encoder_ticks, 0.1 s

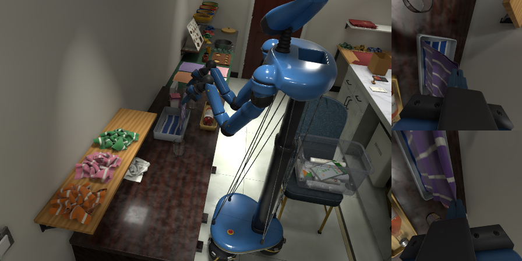R joints 13 21 121 15 -102 -104, 603 -284 291, 64 10 -76, 75 12 65, 3. L joints -39 26 111 -30 -105 121, 563 -33 291, 65 10 -76, 75 11 65, 3. Torso joints 790. Base. Camera 82 1579 1247, 19 -80 -57, -96 -28 7
2200,2281,3420,2213,884,862,3,1608,2340,3315,1707,856,3423,3,790,0,0,2048

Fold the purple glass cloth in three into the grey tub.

2201,2275,3407,2214,889,853,6,1613,2334,3306,1723,860,3432,0,790,0,0,2048
